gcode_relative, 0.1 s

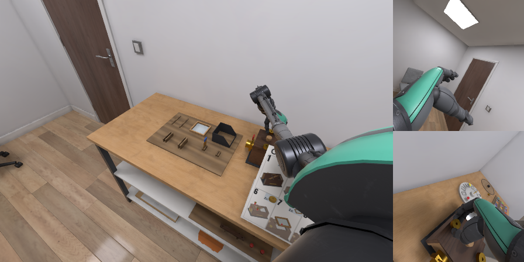R 412 -649 145, -1 0 -100, -60 -80 0, 17, tips 14 29 124, 24 62 125, 6 60 125, -10 42 56, -22 41 51. L 381 460 681, 69 -71 -15, -69 -58 -43, 96, tips 15 12 123, 21 -106 124, 4 -106 125, -13 -107 122, -28 -104 102. Base. Head -30 41. Camera 76 -41 667, 65 -37 -66, -50 -87 0

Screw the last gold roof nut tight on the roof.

T1 G91 G1 X-0.1 Y0.0 Z0.4 A0.1 B0.0 C-1.2 S2.3
M100 (base) 0.0 -0.1 0.0
